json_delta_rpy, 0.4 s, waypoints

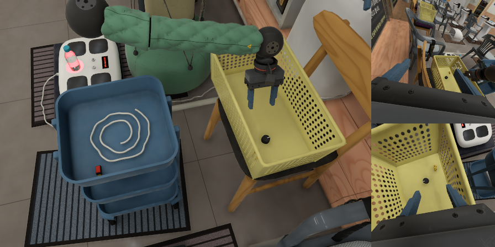R 728 302 646, 43 7 -90, 17 -99 0, 64. L 568 631 891, 89 -14 -43, -11 -99 9, 110. Camera 1242 13 1471, -47 4 -88, 4 100 2

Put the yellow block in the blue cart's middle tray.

{"right": {"position": {"x": 95.9, "y": 27.3, "z": -118.5}, "rotation": {"roll": -1.4, "pitch": 8.4, "yaw": -7.8}, "grip": 0.63}, "left": {"position": {"x": 0.0, "y": 0.0, "z": 0.2}, "rotation": {"roll": 0.1, "pitch": -0.1, "yaw": 0.0}}}
